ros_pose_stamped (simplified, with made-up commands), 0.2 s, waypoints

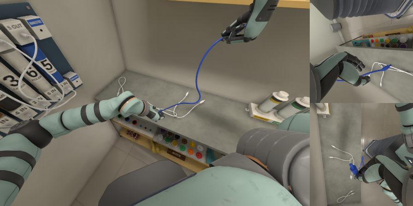R 326 -333 1395, 83 -2 -56, -56 5 -83, 0, tips 13 34 105, 14 45 106, 6 38 52. L 368 -150 1066, 65 -53 -55, 76 46 45, 25, tips 12 -20 104, 18 -58 105, 3 -59 106. Base. Head -20 48. Camera 80 -29 1491, 61 -23 -76, -34 -94 1
right_pose: {position: {x: 0.3258, y: -0.3326, z: 1.3947}, orientation: {x: -0.605, y: 0.644, z: -0.328, w: 0.333}}
right_gripper: {position: 0.0000}
right_thumb: {thumb_x: 0.0130, thumb_y: 0.0337, thumb_z: 0.1050}
right_index: {index_x: 0.0136, index_y: 0.0450, index_z: 0.1060}
right_middle: {middle_x: 0.0056, middle_y: 0.0378, middle_z: 0.0521}
left_pose: {position: {x: 0.3676, y: -0.1499, z: 1.0664}, orientation: {x: 0.517, y: 0.711, z: -0.029, w: 0.475}}
left_gripper: {position: 0.0255}
left_thumb: {thumb_x: 0.0125, thumb_y: -0.0203, thumb_z: 0.1042}
left_index: {index_x: 0.0176, index_y: -0.0583, index_z: 0.1048}
left_middle: {middle_x: 0.0029, middle_y: -0.0585, middle_z: 0.1057}
base: {forward: 0.0000, left: 0.0000, turn_left: 0.000}
head: {pan: -0.350, tilt: 0.836}

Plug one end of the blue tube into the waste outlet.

right_pose: {position: {x: 0.3260, y: -0.3325, z: 1.3947}, orientation: {x: -0.605, y: 0.644, z: -0.328, w: 0.334}}
right_thumb: {thumb_x: 0.0143, thumb_y: 0.0491, thumb_z: 0.0990}
right_index: {index_x: 0.0169, index_y: 0.0278, index_z: 0.0990}
right_middle: {middle_x: 0.0055, middle_y: 0.0378, middle_z: 0.0524}
left_pose: {position: {x: 0.3675, y: -0.1519, z: 1.0379}, orientation: {x: 0.478, y: 0.738, z: -0.023, w: 0.476}}
left_gripper: {position: 0.0257}
left_thumb: {thumb_x: 0.0126, thumb_y: -0.0205, thumb_z: 0.1042}
left_index: {index_x: 0.0184, index_y: -0.0585, index_z: 0.1056}
base: {forward: 0.0001, left: 0.0001, turn_left: 0.000}
